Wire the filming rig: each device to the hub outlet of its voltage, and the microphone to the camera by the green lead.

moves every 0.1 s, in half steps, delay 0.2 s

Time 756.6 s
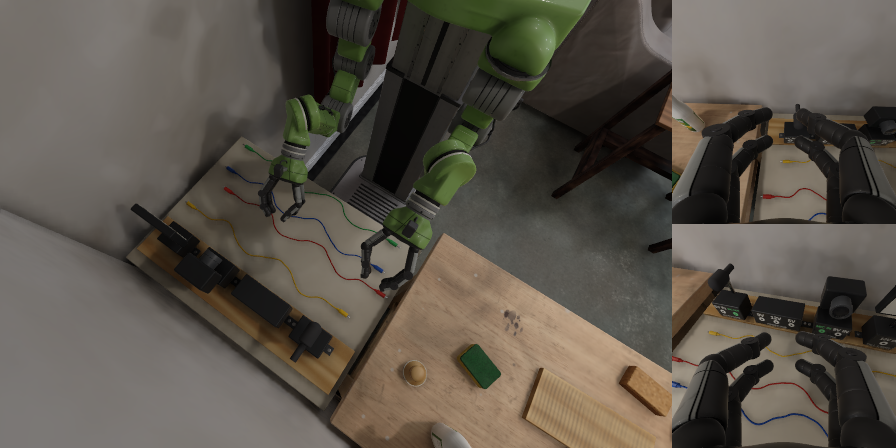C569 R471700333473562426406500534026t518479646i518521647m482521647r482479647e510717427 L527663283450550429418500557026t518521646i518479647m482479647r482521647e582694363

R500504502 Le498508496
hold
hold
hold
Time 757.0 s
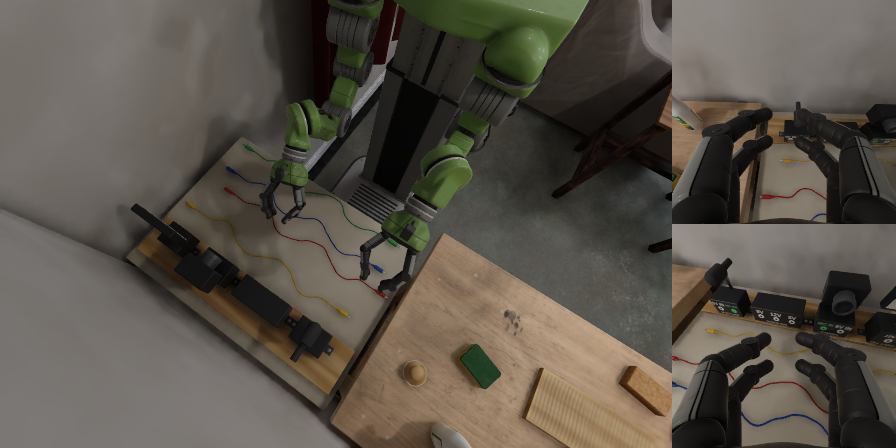C569 R471703333473562426406500534026t518479646i518521647m482521647r482479647e510722426 L527666283450550429418500557026t518521646i518479647m482479647r482521647e581699362

hold
R502500500
R506502496500496500500
R517508487500490500500
R529516478500484500500
R541526461500474500500
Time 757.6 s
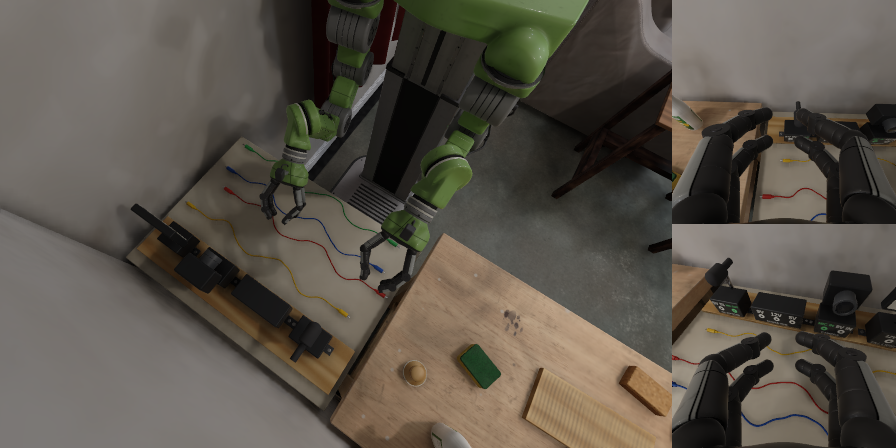C569 R472703332474562426406500533026t518479646i518521647m482521647r482479647e510722426 L527666283450550429418500557026t518521646i518479647m482479647r482521647e581699362

R553536446500464500500 L502498502
R560542434498458500500
R565546425496454500500
R565546421494452498500
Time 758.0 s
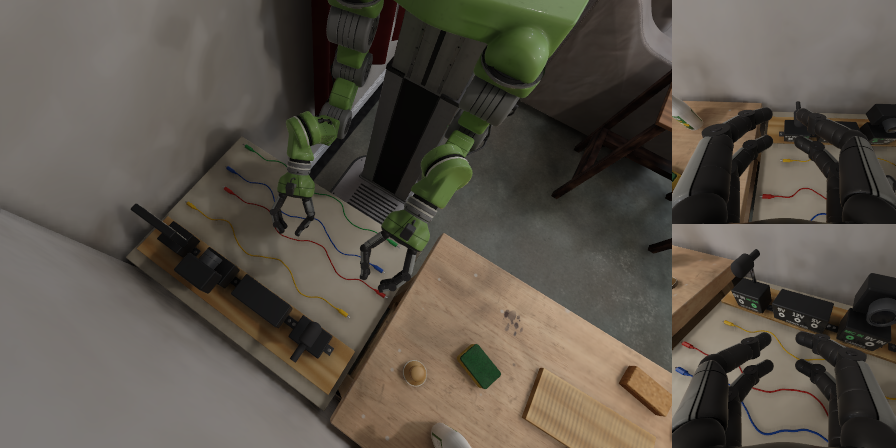C569 R481709324488562422401500515026t518479646i518521647m482521647r482479647e510722424 L527666283450550429418500557026t518521646i518479647m482479647r482521647e581699362

R563546420492450499500
R561548418490450497500
R560548416490452497500
R559546418490454495500
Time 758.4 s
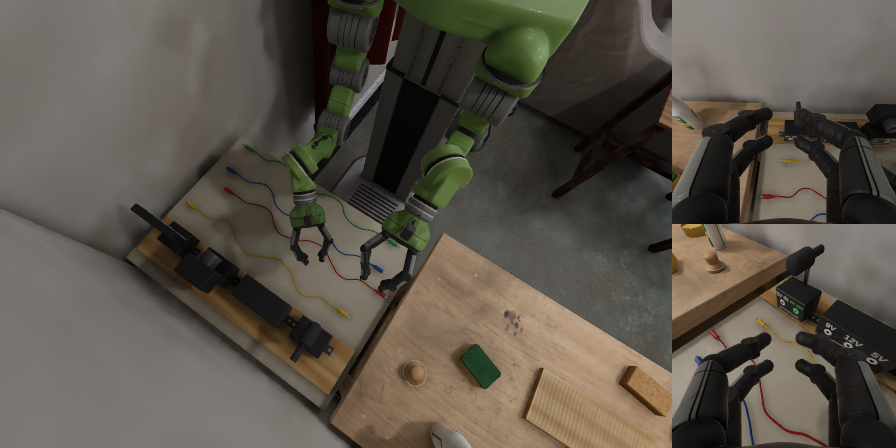C569 R495719306516560421402500479026t518479646i518521647m482521647r482479647e508722417 L527666283451550429418500557026t518521646i518479647m482479647r482521647e581699362

R553544420490456495500
R543542429492462497500
R534538440494470496500
R521532456496480498500
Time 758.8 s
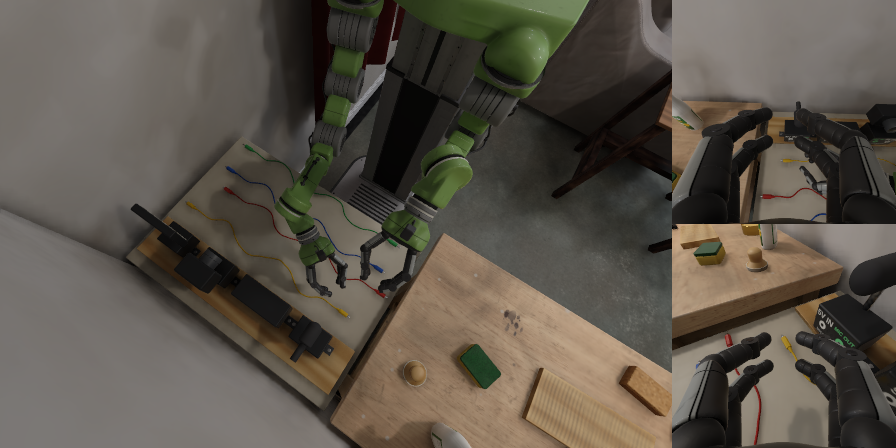C569 R509729288545554429415500447026t518479646i518521647m482521647r482479647e505718403 L527666283451550429418500557026t518521646i518479647m482479647r482521647e581699362

R508524469498488498500
R501518482
R497512490
R498506496
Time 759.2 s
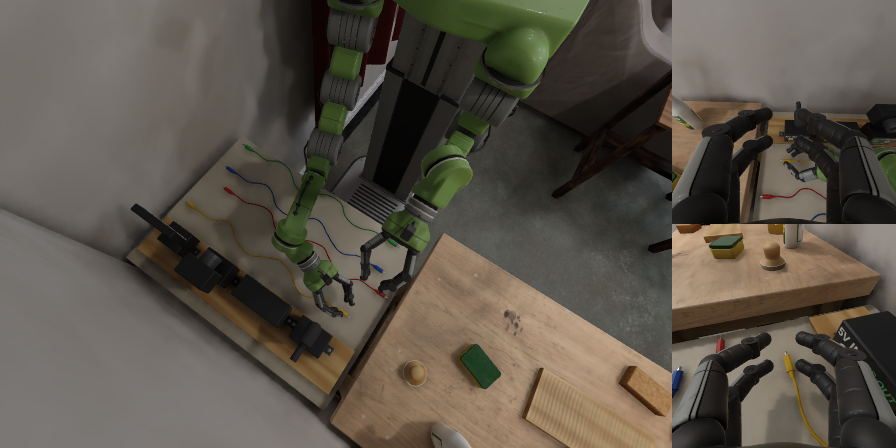C569 R514737277558551436425500433026t518479646i518521647m482521647r482479647e502711391 L527666283451550429418500557026t518521646i518479647m482479647r482521647e581699362

R500500498
R500500502
hold
hold
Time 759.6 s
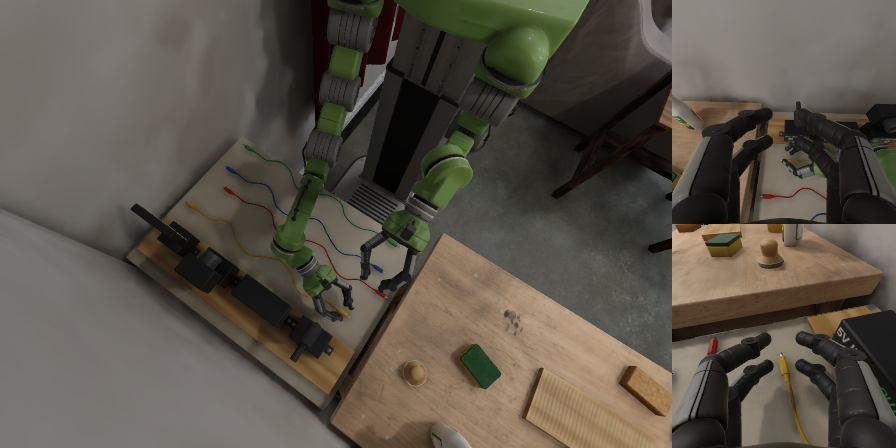C569 R514739275558551436426500433026t518479646i518521647m482521647r482479647e501709389 L527666283450550429418500557026t518521646i518479647m482479647r482521647e581699362

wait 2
R500500502t500502500i500497500m500497500r500503500
R500502502t500503499i500495498m500495498r500506498
R498508502498498500500t500514495i500479491m500479491r500522491
R496514504t500502500i500498500m500498500r500501500
R496518504t500509497i500486495m500486495r500513495
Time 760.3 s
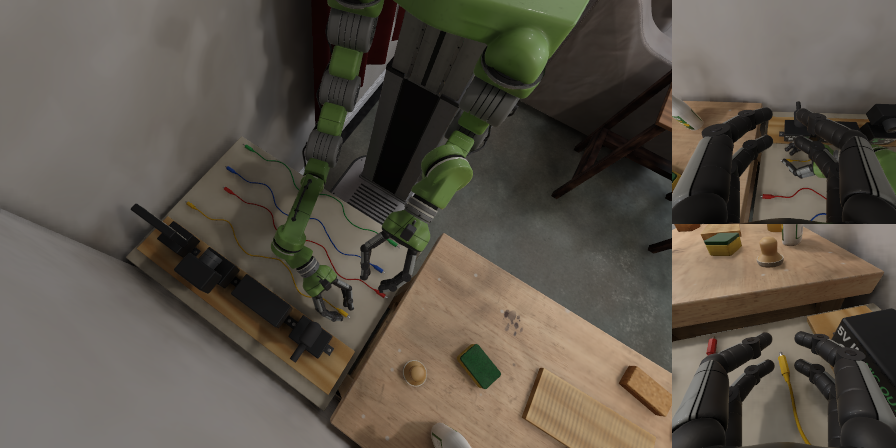C569 R514739275558551436426500433023t518480646i518519646m482519646r482481646e501709389 L527666283450550429418500557026t518521646i518479647m482479647r482521647e581699362

R496520502t500495503i500509504m500509504r500490504
R498518502i500507503m500507503r500493503
R500512502
R500506502
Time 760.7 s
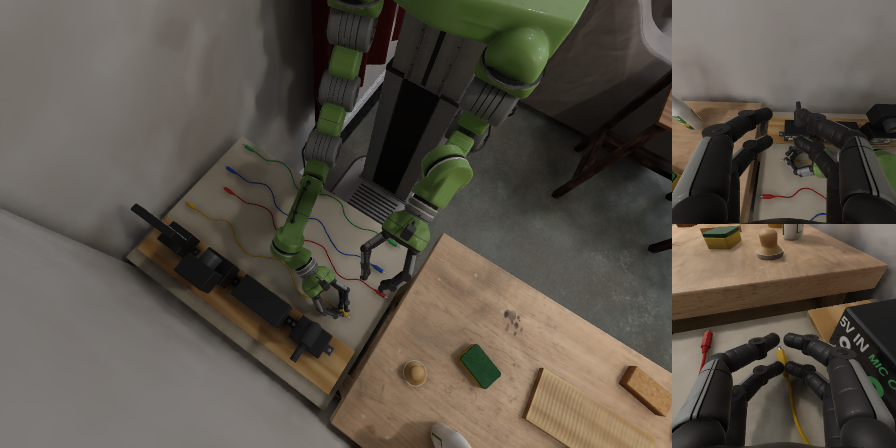C569 R513744275558550436426500433003t518489644i518507643m482508643r482492643e501710389 L527666283450550429418500557026t518521646i518479647m482479647r482521647e581699362

R500504502
hold
hold
hold
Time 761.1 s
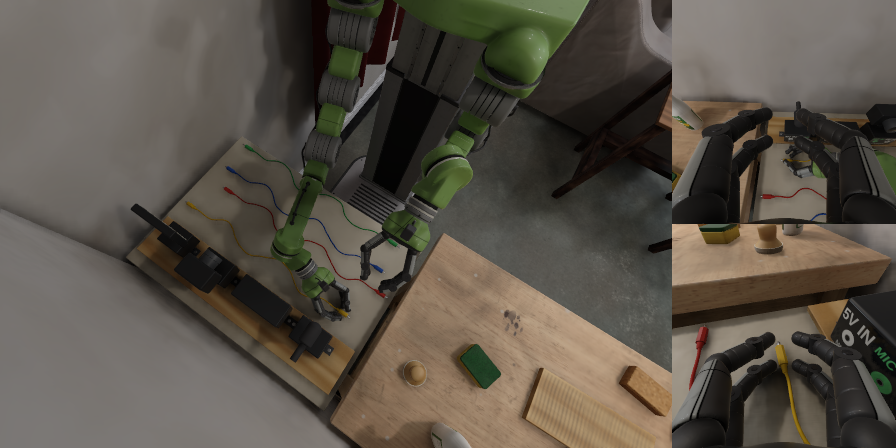C569 R513746275558550436426500433017t518483646i518517646m482517646r482483647e501710389 L527666283450550429418500557026t518521646i518479647m482479647r482521647e581699362

Rr500499500
R502498504t500505500i500495500m500495500r500505500
hold
R500498504t500502500i500498500m500498500r500502500
Rt500508497i500488495m500488495r500513495
Rt500516492i500476488m500476488r500524488
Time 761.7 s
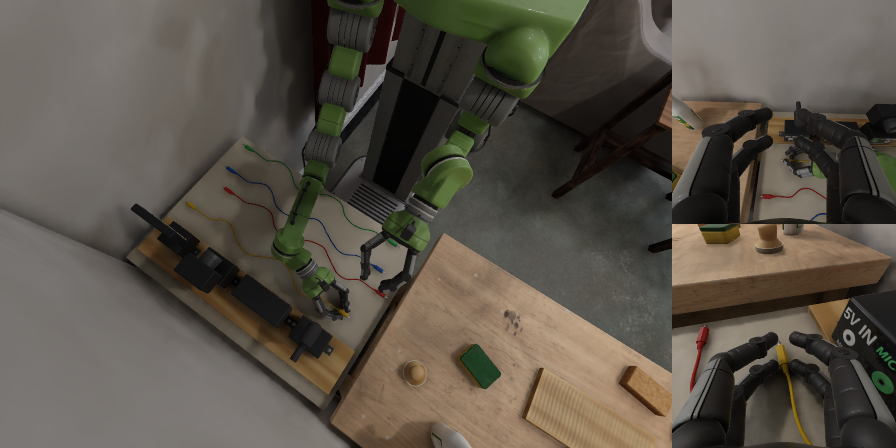C569 R513746276558550436426500433010t518487647i518513647m482513647r482486647e501710389 L527666283450550429418500557026t518521646i518479647m482479647r482521647e581699362

Rt500520490i500472484m500471484r500529484
Rt500513493i500482490m500476487r500524487
Rt500495503i500508504m500504502r500496502
Rm500504503
